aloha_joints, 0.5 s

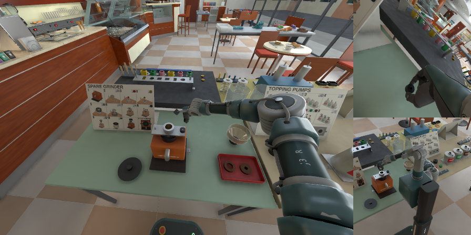R joints 90 18 -122 72 66 -32 57, 677 0 55, 0 1 -100, 94 34 0, 9, tips 15 30 124, 16 64 125, 7 43 67, -10 40 60, -21 40 54. Torso joints 694. Base. Head 6 46. Camera 136 6 636, 69 7 -72, 10 -99 0
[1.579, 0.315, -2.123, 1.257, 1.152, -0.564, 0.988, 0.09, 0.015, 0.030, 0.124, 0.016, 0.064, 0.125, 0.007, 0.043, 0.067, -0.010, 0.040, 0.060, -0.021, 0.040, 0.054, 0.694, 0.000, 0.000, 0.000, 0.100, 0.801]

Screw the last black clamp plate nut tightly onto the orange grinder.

[1.588, 0.421, -1.906, 1.324, 1.767, -0.615, -0.152, 0.00, 0.017, 0.046, 0.119, 0.018, 0.048, 0.120, 0.007, 0.044, 0.063, -0.010, 0.041, 0.057, -0.021, 0.041, 0.051, 0.694, 0.000, 0.000, 0.000, 0.100, 0.801]
